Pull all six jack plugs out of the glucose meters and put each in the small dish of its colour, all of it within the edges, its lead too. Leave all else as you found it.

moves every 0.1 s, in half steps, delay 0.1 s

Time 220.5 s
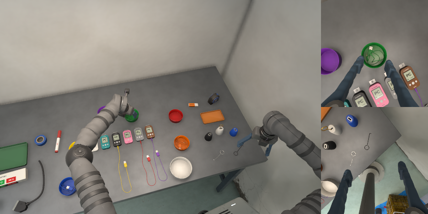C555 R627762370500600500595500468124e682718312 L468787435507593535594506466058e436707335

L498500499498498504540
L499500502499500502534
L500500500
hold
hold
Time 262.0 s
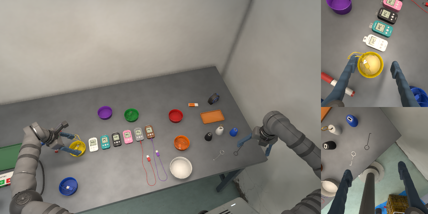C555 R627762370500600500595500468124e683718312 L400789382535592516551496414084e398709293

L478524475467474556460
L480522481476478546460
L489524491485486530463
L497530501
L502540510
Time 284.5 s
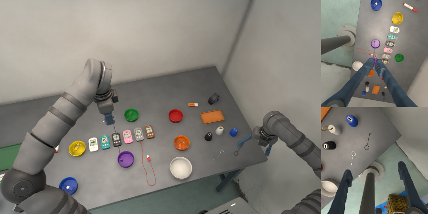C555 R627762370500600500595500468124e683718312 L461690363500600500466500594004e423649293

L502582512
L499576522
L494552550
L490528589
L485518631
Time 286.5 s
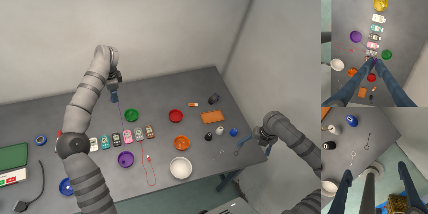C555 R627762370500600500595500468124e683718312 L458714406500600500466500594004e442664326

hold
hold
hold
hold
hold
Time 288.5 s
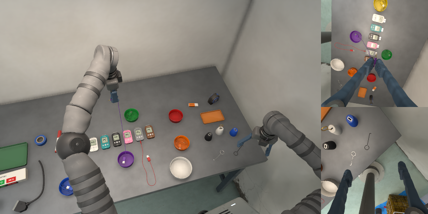C555 R627762370500600500595500468124e683718312 L458714406500600500466500594004e442664326

L596500480
L632500456
L630500434e497474481
L615502410
L597502389499502497500
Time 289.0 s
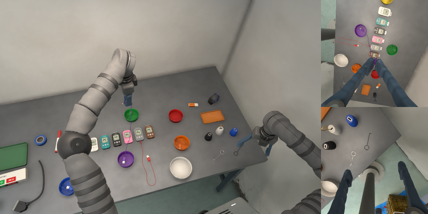C555 R627762370500600500595500468124e683718312 L476715400499600500466500594004e444661324

L570502373499510497500
L544502362499522497500
L513504358499530497500
L487508357496532498500
L464516361496534498500
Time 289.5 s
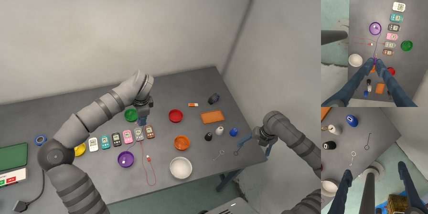C555 R627762370500600500595500468124e683718312 L490715371500600502478498598004e429658311

L446524368496534500500
L425530381496534500500
L404530398496534500500
L383530424498534499500
L368530448498534499500e422554397
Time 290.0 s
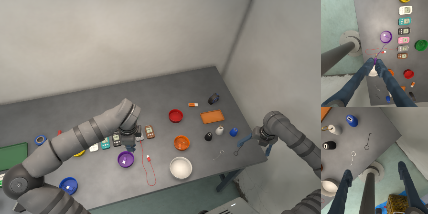C555 R627762370500600500595500468124e683718311 L476720346500600501503499600004e409666292

L364532483497534501500e439550413
L364534518497536501500e459542439
L375536558498544504500
L391538588501554503500
L414540615501562503500
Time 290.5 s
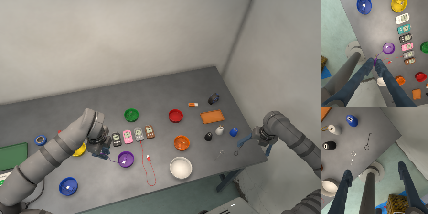C555 R627762370500600500595500468124e683718311 L449727347501600500530500595004e400674280

L442540632501566503500
L481540640501568503500
L523540638504570502500
L567542624504580502500
L600544602504590500500
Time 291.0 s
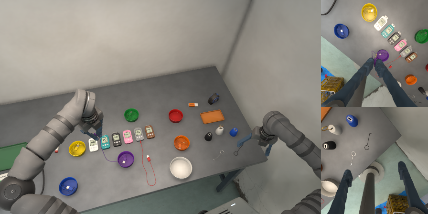C555 R627762370500600500595500468124e682718312 L442734371500600498567501574004e408673296

L618552570503598499500
L623558542503600499500e558508573
L619564512501602498500
L612568487501602498500
L597570457501602498500
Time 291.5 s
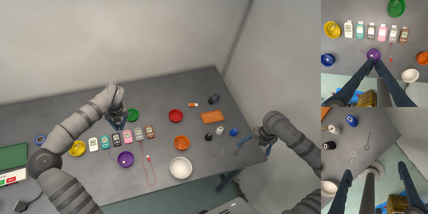C555 R627762370500600500595500468124e682718312 L465745386499600499599501514004e422673315

L577570433502600496500
L549568412500600496500
L518568401499600497500
L485568402498600499500
L460568411498600499500
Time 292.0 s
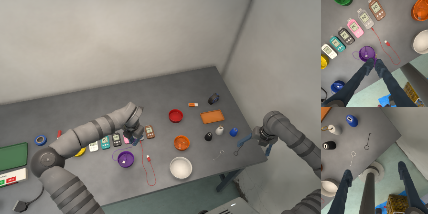C555 R627762370500600500595500468124e683718312 L479761370499600501578501437004e418679314

L435568433498600499500e442526443
L419570456498600499500e448526443
L411570488498600499500e458534456
L413568515500600500500e468546473
L429568544499600502500e488544502
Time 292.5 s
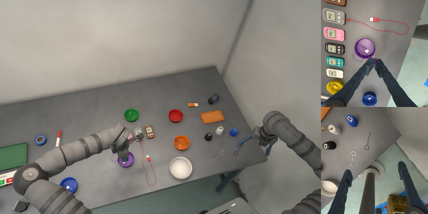C555 R627762370500600500595500468124e683718311 L465776359501600500514500401004e407686303

L447568562501600503500e508534527
L480568572502600501500e530524552
L508568569502600501500
L537564546502600501500
L555560519502600501500
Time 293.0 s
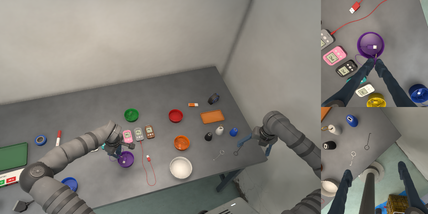C555 R627762370500600500595500468124e683718312 L457789371500600499451499413004e410691310

L553558488503600499500
L540556467501596498500e502536510
L522540468501568498500e492532499
hold
hold
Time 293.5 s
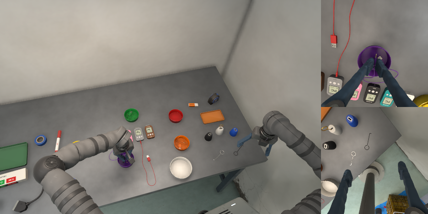C555 R627762370500600500595500468124e683718312 L466802369500600500405500468004e414698317

hold
hold
L494474504500494500500
L487446510500488500500
L480410516500480500500
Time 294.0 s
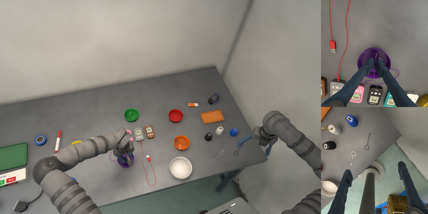C555 R627762370500600500595500468124e683718312 L466799369500600500406500467004e414696316

L476388516498474499500
L479372513500470500500
L489366506497470501500
L498364504499470502500
L509366504497470501500
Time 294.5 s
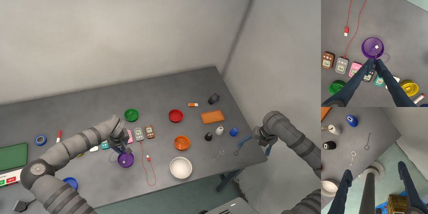C555 R627762370500600500595500468124e683718312 L462775372500600500413501450004e411687310

L528372512497468501500
L546382520498466499500
L557402524500470500500
L551424522500474500500
L535454515500484500500
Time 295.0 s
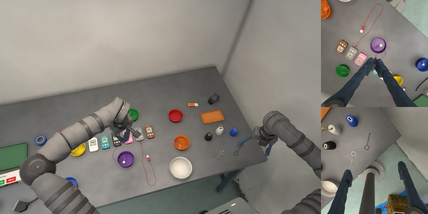C555 R627762370500600500595500468124e683718312 L471749375500600500428500431004e418673311

hold
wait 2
L500500500
hold
hold
L503494499500474500500
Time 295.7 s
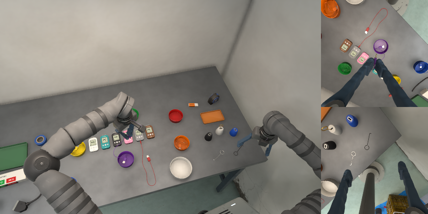C555 R627762370500600500595500468124e683718312 L473746376500600500431500428004e420672312

L504490500500446500500e504490500
L507482499500412500500
L507478499500390500500
L507474499500376500500
L507472499500370500500
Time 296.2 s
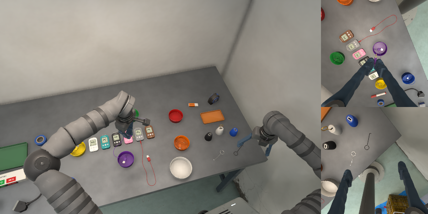C555 R627762370500600500595500468124e683718312 L474743376500600500475500403004e421670312

L510472498500368500500
L510472498500368500500
L510474498500368500500
L510474498500370500500
L510474498500370500500e508488501
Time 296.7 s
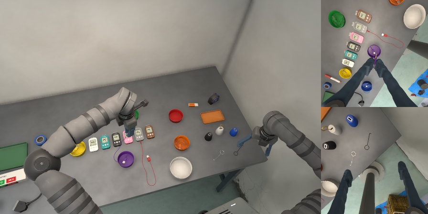C555 R627762370500600500595500468124e683718312 L476738376500600500559500419004e421669312

L510474498500370500500e509486499
L509474499498368499500
L509474499500370500500
L507476499500386500500
L507480499500406500500
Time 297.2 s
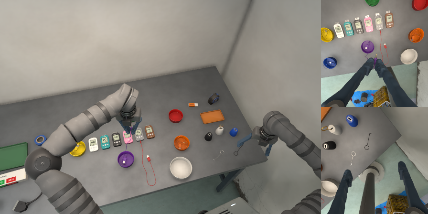C555 R627762370500600500595500468124e683718312 L478732375500600500599500511004e423667312

L504488500500442500500
L503494499500470500500
hold
L500500500
hold
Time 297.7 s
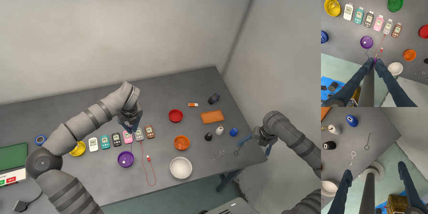C555 R627762370500600500595500468124e683718312 L479729375500600500590500544004e423667313

hold
hold
hold
L486510507500514500500
L470520513500532500500
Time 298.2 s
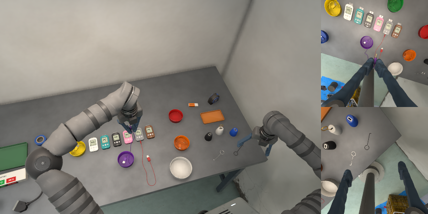C555 R627762370500600500595500468124e683718312 L479729375500600500590500544004e423667313

L450532524498552499500
L441540531500564500500
L440548533500576500500
L450554531502586501500
L482558516502594501500
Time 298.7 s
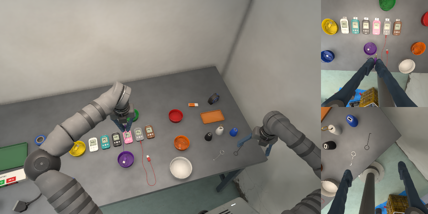C555 R627762370500600500595500468124e683718312 L469736380500600500600500509004e421670312

L514562502502598501500
L542564488500596500500
L553562477500594500500
L551558463500592500500
L542556448501590498500
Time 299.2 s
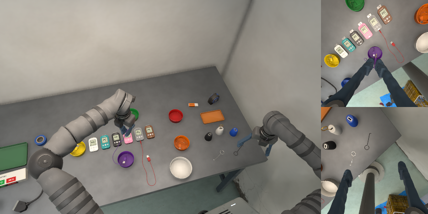C555 R627762370500600500595500468124e683718312 L473750380499600500578500437004e421676316

L529552436501586498500e481512488
L518552432499584497500e476510481
L499550432498582499500
L478550434498580499500
L460550441498578499500
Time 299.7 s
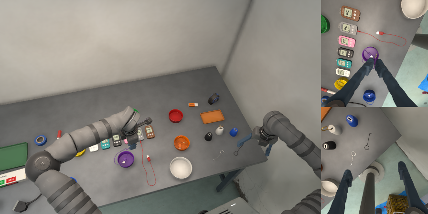C555 R627762370500600500595500468124e683718312 L478761368500600500531500405004e417678313

L450550450500578500500
L442552467500578500500
L438554487500580500500
L438558508500582500500
L443560526499582502500
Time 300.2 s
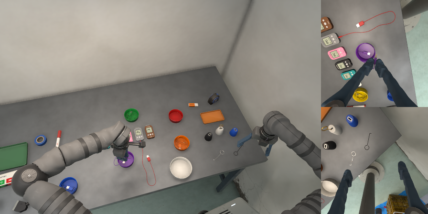C555 R627762370500600500595500468124e683718312 L467771359500600500473500404004e408684304

L459564539499584502500
L480566548499584502500e512536533
L501570548502586501500
L519572543502586501500
L534572523503584499500
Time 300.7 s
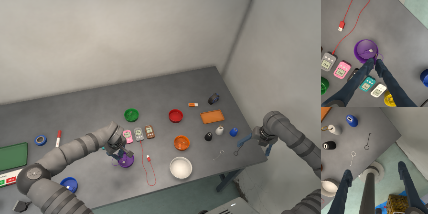C555 R627762370500600500595500468124e683718312 L460787367500600499418499442004e410692310

L540572504503578499500
L532566492501562498500
L518558493500544500500
L508538497500524500500
hold
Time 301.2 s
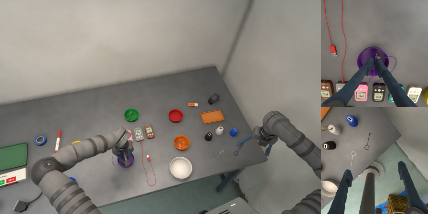C555 R627762370500600500595500468124e683718312 L466801368500600499401500487004e414697317

hold
hold
L501500498500500500510
hold
hold
hold
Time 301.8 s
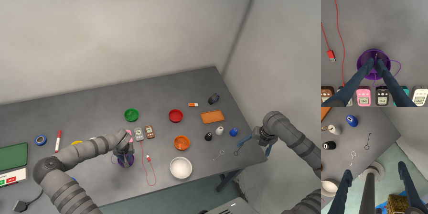C555 R627762370500600500595500468124e683718312 L466802368500600500401500489004e414698317

hold
hold
L499498502
L499492502
L500484500
